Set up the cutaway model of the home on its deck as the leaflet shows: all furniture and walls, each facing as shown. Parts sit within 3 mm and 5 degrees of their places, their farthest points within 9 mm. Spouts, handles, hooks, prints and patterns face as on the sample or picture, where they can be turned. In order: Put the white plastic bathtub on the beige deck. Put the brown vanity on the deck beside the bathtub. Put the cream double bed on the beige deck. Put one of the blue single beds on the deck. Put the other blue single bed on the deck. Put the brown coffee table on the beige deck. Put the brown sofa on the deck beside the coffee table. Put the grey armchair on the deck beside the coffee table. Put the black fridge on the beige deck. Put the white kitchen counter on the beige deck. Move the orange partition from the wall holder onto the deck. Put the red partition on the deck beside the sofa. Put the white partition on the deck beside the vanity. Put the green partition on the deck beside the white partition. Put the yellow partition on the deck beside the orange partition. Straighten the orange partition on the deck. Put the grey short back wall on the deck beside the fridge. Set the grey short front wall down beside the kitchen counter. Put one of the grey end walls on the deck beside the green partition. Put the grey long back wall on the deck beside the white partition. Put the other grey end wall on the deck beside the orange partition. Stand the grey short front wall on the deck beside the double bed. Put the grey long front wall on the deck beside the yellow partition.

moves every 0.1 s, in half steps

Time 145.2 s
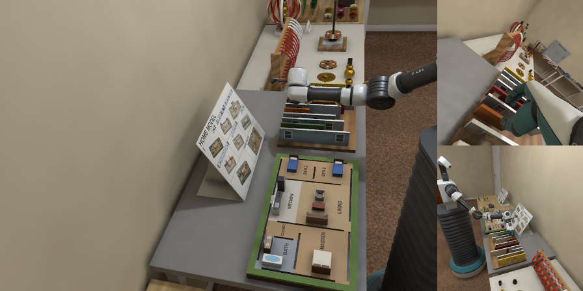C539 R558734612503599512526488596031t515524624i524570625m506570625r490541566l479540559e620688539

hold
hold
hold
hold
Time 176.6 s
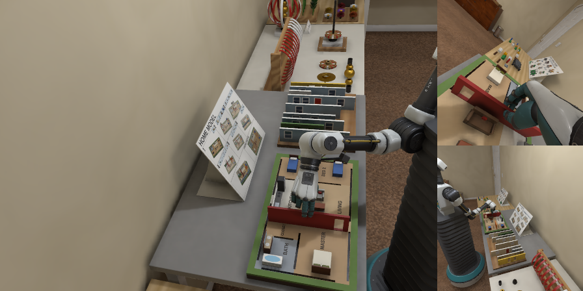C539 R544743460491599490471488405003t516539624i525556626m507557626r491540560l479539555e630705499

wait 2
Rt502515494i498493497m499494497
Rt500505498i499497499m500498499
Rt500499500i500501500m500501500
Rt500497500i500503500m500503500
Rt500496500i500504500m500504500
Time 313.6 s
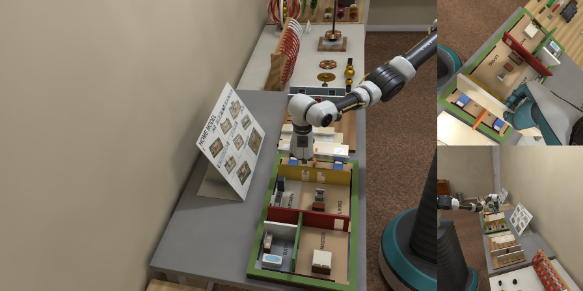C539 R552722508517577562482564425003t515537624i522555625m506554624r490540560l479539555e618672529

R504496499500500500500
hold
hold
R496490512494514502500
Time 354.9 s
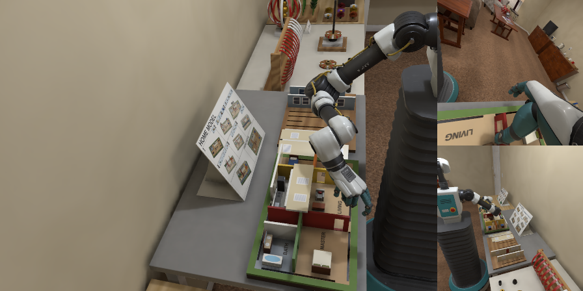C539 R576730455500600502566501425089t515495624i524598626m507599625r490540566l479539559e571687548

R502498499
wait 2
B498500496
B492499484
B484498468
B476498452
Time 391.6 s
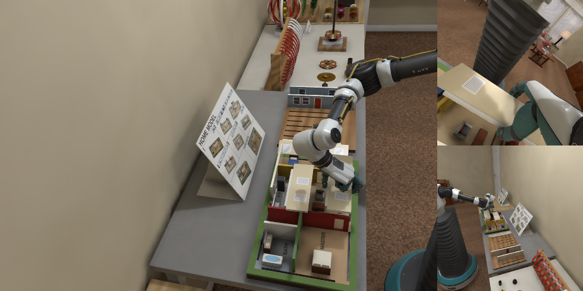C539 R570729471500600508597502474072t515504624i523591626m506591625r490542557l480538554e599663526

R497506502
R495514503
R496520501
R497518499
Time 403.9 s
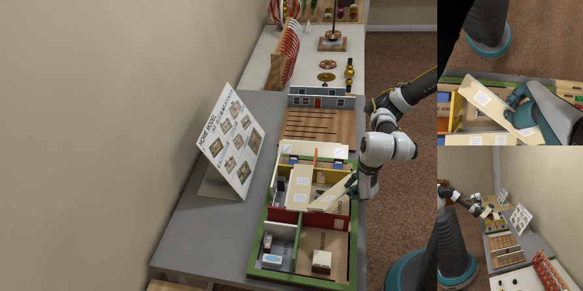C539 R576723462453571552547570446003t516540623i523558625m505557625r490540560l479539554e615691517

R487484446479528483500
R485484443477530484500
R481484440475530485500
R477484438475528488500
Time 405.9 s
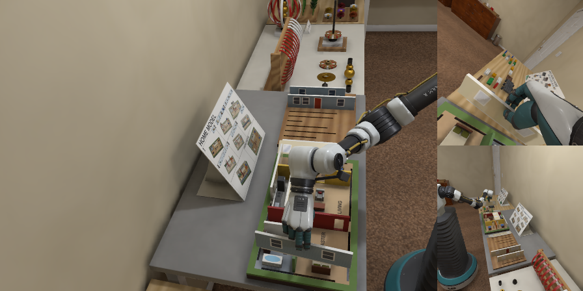C539 R531717410496599486473485405003t516540623i523558625m505557625r490540560l479539554e602683487

hold
hold
hold
hold
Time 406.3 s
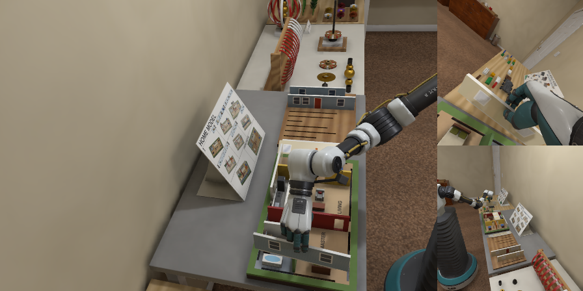C539 R530718410495599485473485405003t516540623i523558625m505557625r490540560l479539554e602683486

hold
R505494504
hold
hold
hold
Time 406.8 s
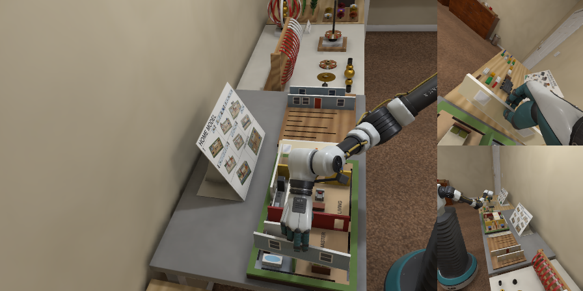C539 R531718410495599485473485405003t516540623i523558625m505557625r490540560l479539554e602683487

R506478501
R506468501498500501500
R504500502494494502500
R502552503491488501500
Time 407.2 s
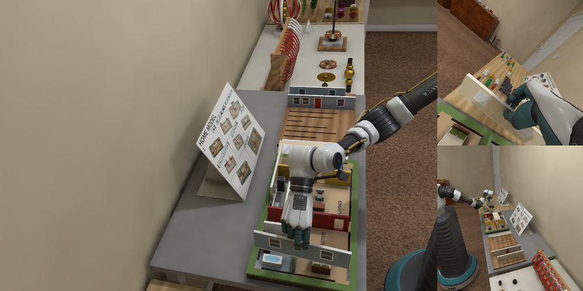C539 R531717410495598483475482405003t516540623i523558625m505557625r490540560l479539554e602683488

R502586503491486501500
R501590502491488501500
R503576501
R503552501
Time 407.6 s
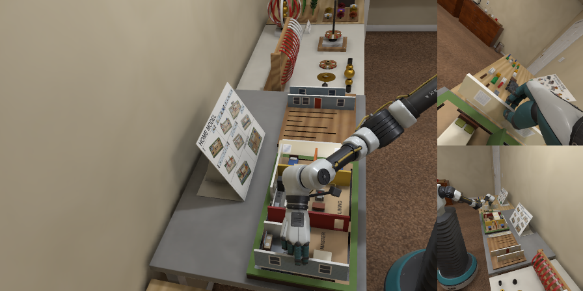C539 R531735410496597478482478404003t516540623i523558625m505557625r490540560l479539554e603685485

R506524501498498501500
hold
R504494502500500500500
hold
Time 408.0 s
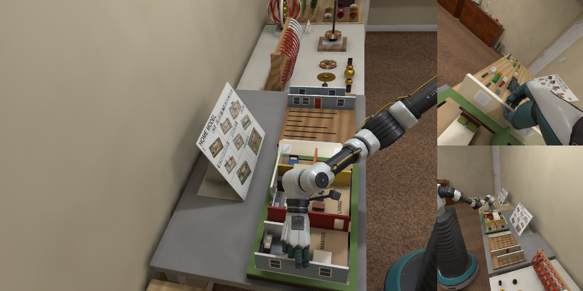C539 R531737410496597478483477404003t516540623i523558625m505557625r490540560l479539554e604685484

hold
R507498510501500504500
R511500519503500508500
R512506521503500508500
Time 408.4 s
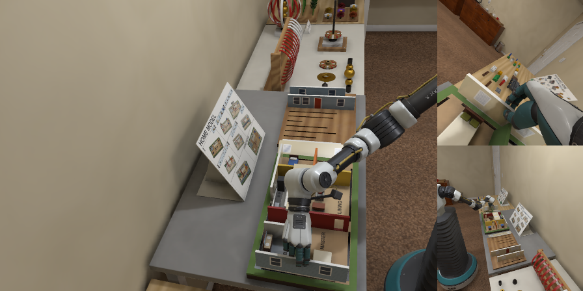C539 R532738413493597479483478404003t516540623i523558625m505557625r490540560l479539554e605686487

R510506515
R507506507501500502500
R505504504
R503504501
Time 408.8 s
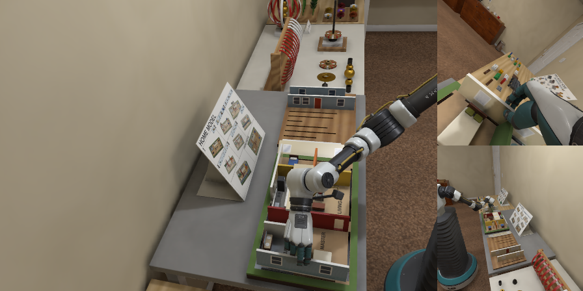C539 R532740414492598479483478404003t516540623i523558625m505557625r490540560l479539554e606687489

R503506501
R504504499
R506502501
hold
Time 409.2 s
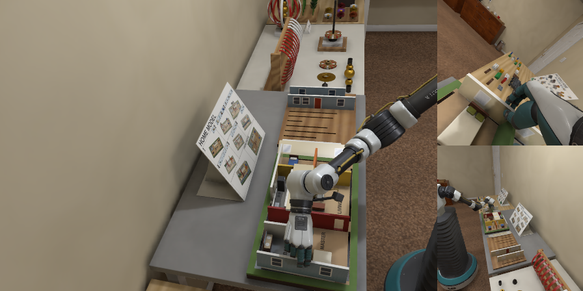C539 R532742414492598479483478404002t516540623i523558625m505557625r490540560l479539554e606688488

hold
R503496501
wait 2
R506498501
R507502500499500498500
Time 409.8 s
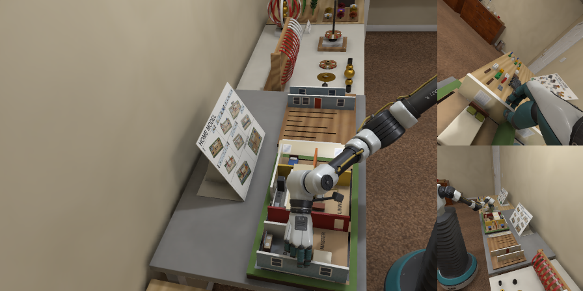C539 R533742414492598479483478404002t516540623i523558625m505557625r490540560l479539554e606688488

R506504501499500496500
R504504499498500494500
R503506501
R501508502499500496500
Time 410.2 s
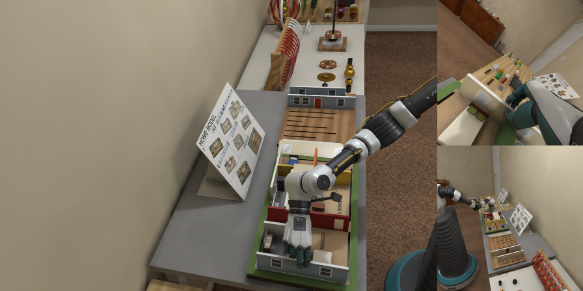C539 R532743414495597478483478404002t516540623i523558625m505557625r490540560l479539554e605687487

R501508502
R499508503
R499508503
R499508503
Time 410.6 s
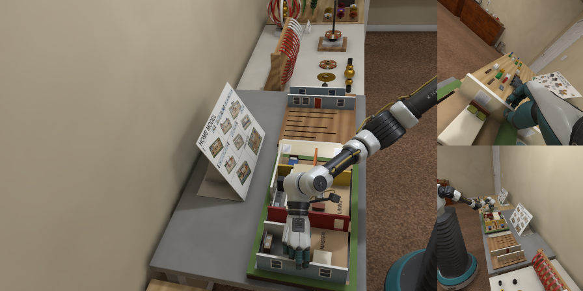C539 R532744414496597478483478404002t517541623i523559625m505557625r490540560l479539554e605686485

hold
hold
R503498501
R503494501
R503492501
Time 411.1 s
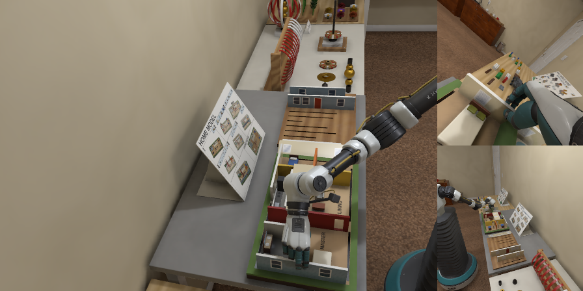C539 R532744414496598478483478404002t517541623i523559626m505557625r490540560l479539554e605686485

R503492501500500500500
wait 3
R503494501t502517493i499492497m500492496
Rt501506498i500497499m500497499
Rt500499500i500501500m500501500
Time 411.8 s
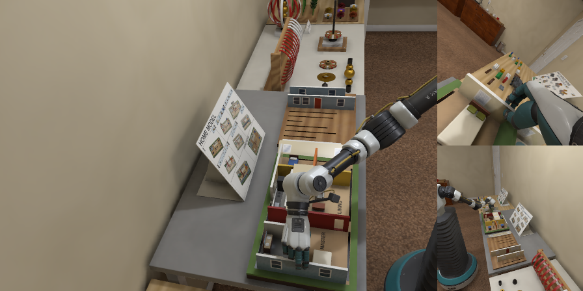C539 R532744414496598478483478404004t517540623i524559626m505558626r490540560l479539554e605686485

Rt500497500i500503500m500503500
Rm500503500
Ri500502500
R504496502i499500500
R504494502t499497501i500499500r500500502l500500502
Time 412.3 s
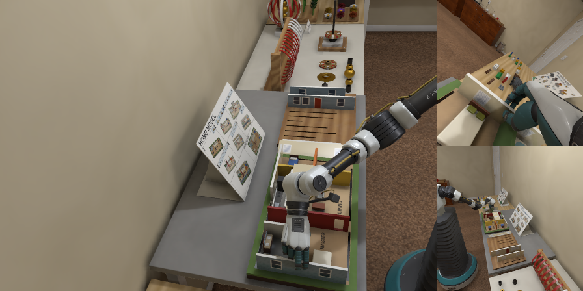C539 R532744414496598478483478404009t517537623i523562626m505561626r490540560l479539554e604686485

R504480502t499496501m501500500r500501503l500500503
R507464500t499496501r500500504l500500503
R529450499504496499500r500501503l500500503
R558448496509490499500r500500502
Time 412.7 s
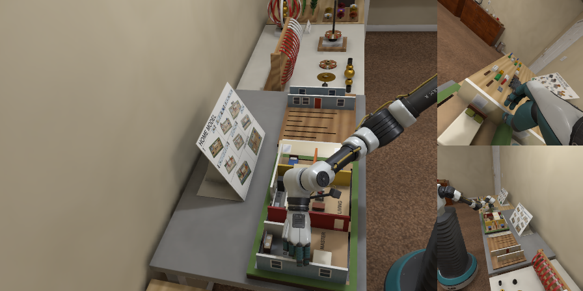C539 R533738414497598479483479404013t516533624i523561626m506561626r490540564l478539558e605686489

R585460492513486498500t499499500r500500502
R602476490516484499500l501500501
R612490486516482499500
R612494486516482499500
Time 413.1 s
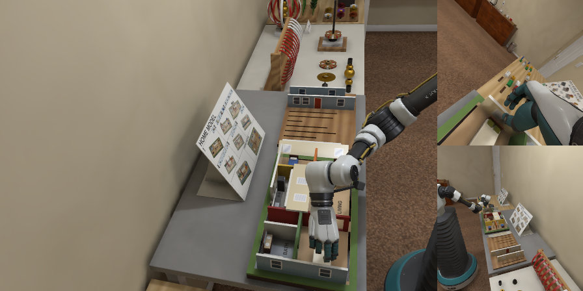C539 R552733413499599489494489401014t515532624i523561626m506561626r490540566l479539559e610692497

R613496487518482497500
R610496490519482499500
R610496487517482500500
R610496487517482500500
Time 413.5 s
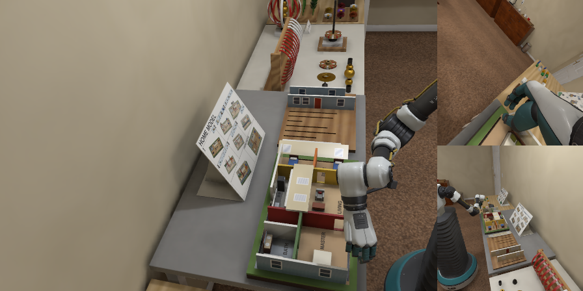C539 R575733410499600501506501400014t515532624i523561626m506561626r490540566l479539559e619699495

R613496487517482500500
R611496489518482502500
R607498486517482503500
R599496488516484501500
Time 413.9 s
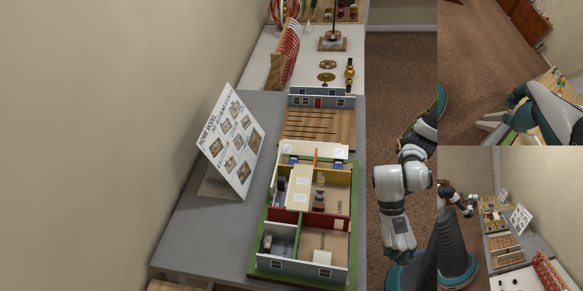C539 R597733409497599513518513403014t515532624i523561626m506561626r490540566l479539559e635708485

R581496490513486501500
R556496493508490502500
R529498497
R512498499503498501500
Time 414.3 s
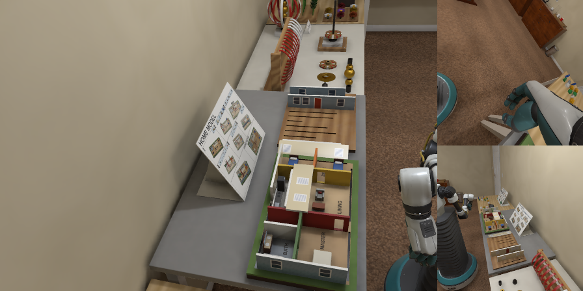C539 R609732407495598519525519405014t515532624i523561626m506561626r490540566l479539559e648712476

hold
hold
hold
hold
hold
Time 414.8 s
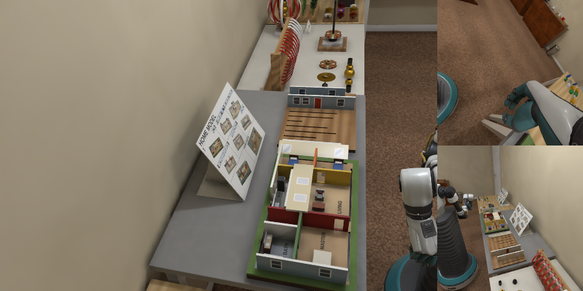C539 R609732407495598520526520405014t515532624i523561626m506561626r490540566l479539559e648712475

R501498497
R501500497
hold
hold
hold
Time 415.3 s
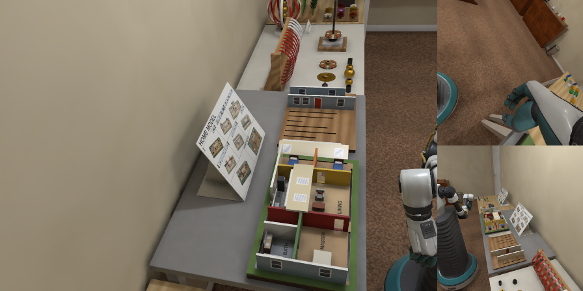C539 R609733407495598520526520405014t515532624i523561626m506561626r490540566l479539559e648712475

B499499499
B497496497
B495492493
B492488488
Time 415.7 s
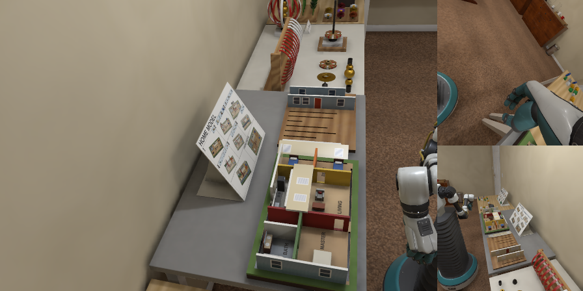C539 R607733410495598520524520405014t515532624i523561626m506561626r490540566l479539559e647712478

B489484484
B485479481
B483476478
B480473474
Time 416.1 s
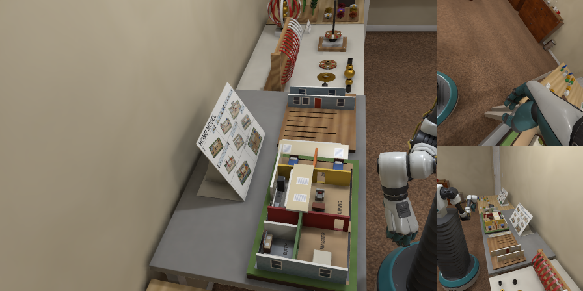C539 R599733427496598520519520404014t515532624i523561626m506561626r490540566l479539559e644712490

B478470471
B476468469
B475465466
B473464465
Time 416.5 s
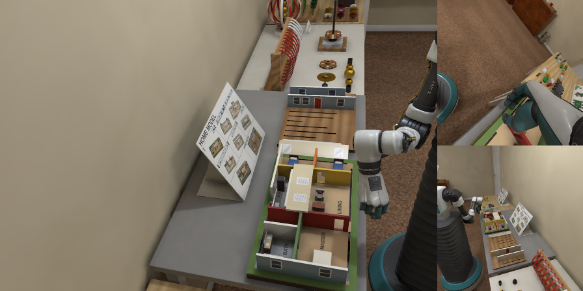C539 R589733453498598520509520403014t515532624i523561626m506561626r490540566l479539559e640712511

B472461463
B471461463
B471460462
B471461462
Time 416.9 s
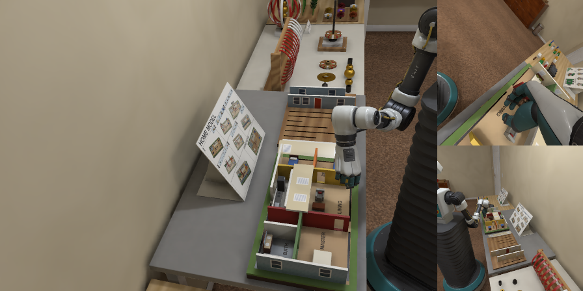C539 R580733486501598520499520402014t515532624i523561626m506561626r490540566l479539559e637712537

B471461462
B472462463
B473463465
B474464466
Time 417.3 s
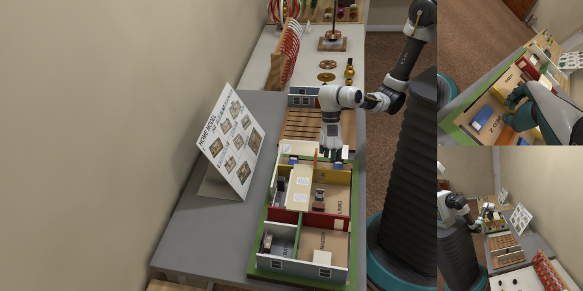C539 R576733517503598520488520403014t515532624i523561626m506561626r490540566l479539559e637712563

B475467468
B477469470
B479472472
B483475476
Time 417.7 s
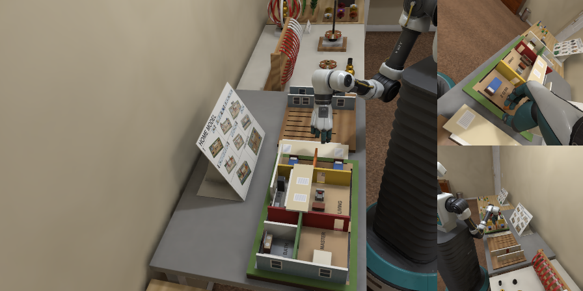C539 R574733544504598520480520404014t515532624i523561626m506561626r490540566l479539559e640712584

B485479480
B488482484
B490486487
B493490490
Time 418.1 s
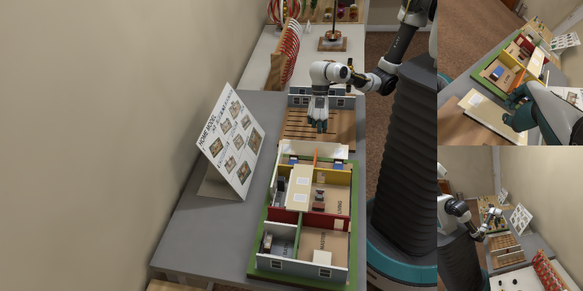C539 R574733557505598519475520405014t515532624i523561626m506561626r490540566l479539559e642712596

B496495495
hold
hold
hold
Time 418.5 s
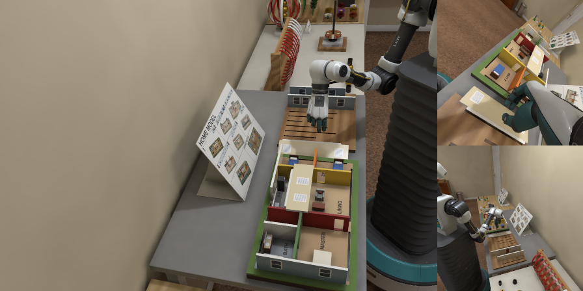C539 R575733558505598519475520405014t515532624i523561626m506561626r490540566l479539559e643712598

hold
hold
hold
hold
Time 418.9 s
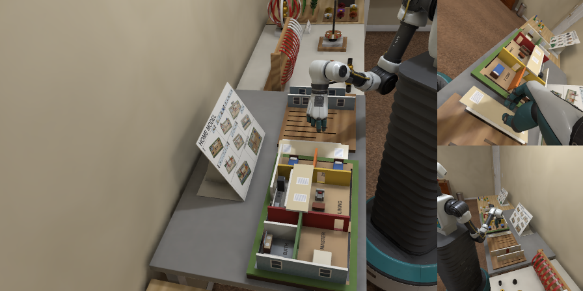C539 R574733559505598519475520405014t515532624i523561626m506561626r490540566l479539559e642712599

hold
hold
R503516498
R504536499
R508558502
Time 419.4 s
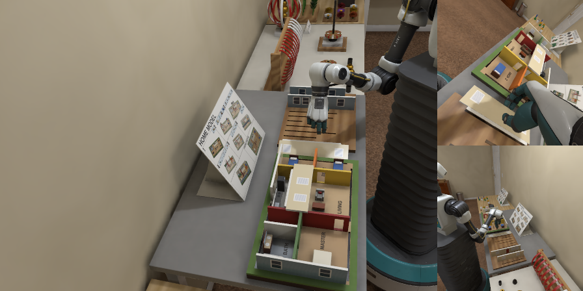C539 R575737559506598520475520405014t515532624i523561626m506561626r490540566l479539559e644712599

R508568502
R507564500
R506546498
R503522498
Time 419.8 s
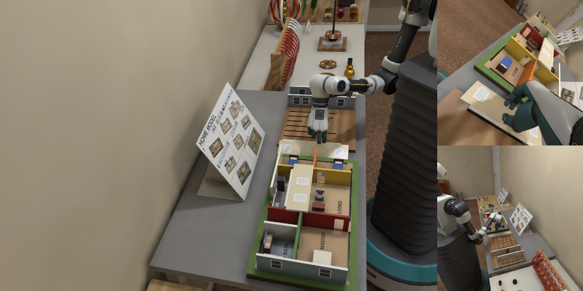C539 R576749559506598520475520405014t515532624i523561626m506561626r490540566l479539559e648713600

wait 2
R502496499
R502498499
Rt500499500i500502500m500500499
Rt500490502i500513502m499492493
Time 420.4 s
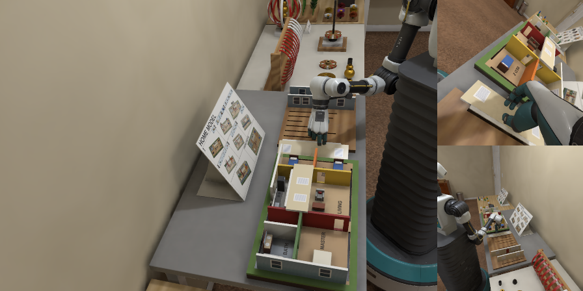C539 R576750559505598519475520405014t515532624i523562626m506561625r490540566l479539559e649713600

Rt499474502i498529502m499482476
Rt500463500i495536499m500485462
Rt500467497i495530496m501494462
Ri494516496m501499478
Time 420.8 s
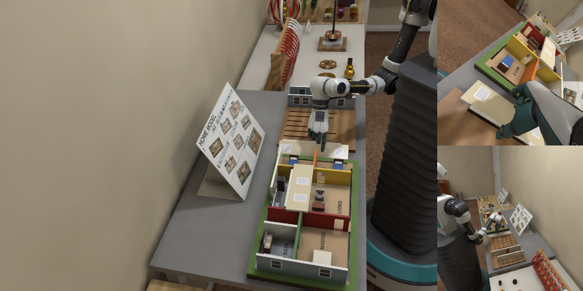C539 R576750559505598519475520405061t515496625i519600626m506543586r490540566l479539559e649713600

Rm500499491
Rm500500495
hold
R502502499t500504501i499496501
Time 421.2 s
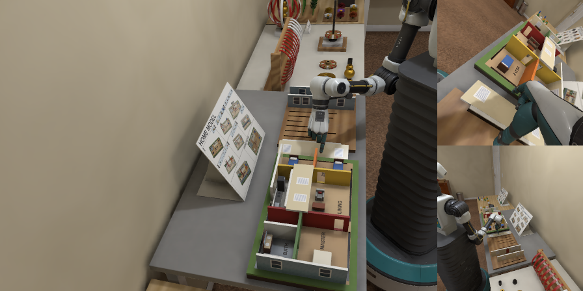C539 R576750559505598519475520405071t515488623i516606624m506543575r490540566l479539559e649713600

R501514502501502502500
R502522503t501507501i500495501
R502526503502502499500t500505501i500494501
R502526499502500499500t500514502i500485503m500500498r500500498l500500498
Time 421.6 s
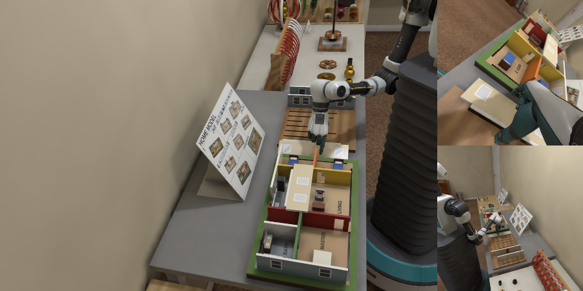C539 R576755560505598520474521406061t515495625i515599625m506544574r490540566l479539559e650714600

R499526496t500505501i500494501m500500499r500500499l499500500
R500522493t500511501i500489501m500500498r500500498l500500498
R501516494t500497499i500504499m500500501r500500501l500500501
R501512497t500493498i500508498
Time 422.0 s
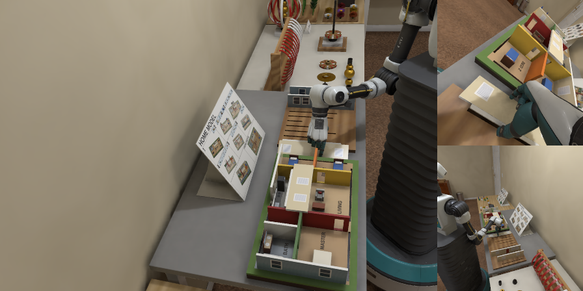C539 R576760559506598521474521406046t515505626i515588627m506544573r490540565l479539558e650714599

R502512499m500500502
R502508499t500495499
hold
R502498499
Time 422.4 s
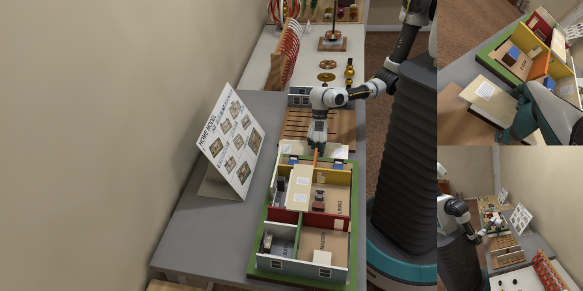C539 R576762559506598520474521406059t515496624i515597625m506544574r490540566l478539559e650714599

R502498499
hold
Rt500507500i500492500
R502500499498500501500t500503501i500497501
R503500501t500507501i500493501m500500499r500500499l501500499
R503500501498500501500t500510501i500490501m500500497r500500497l501500497
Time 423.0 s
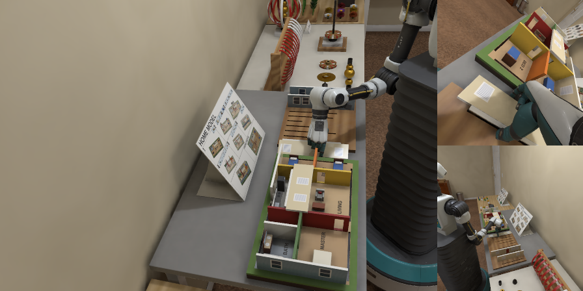C539 R576762559505598519474520406051t515502625i515592626m506544574r490540565l479539559e651714600

Rt500514501i501486501
Rm500500497r500500497l501500497
Rt500513500i501486500m500500497r500500497
Rm500500497l500500498
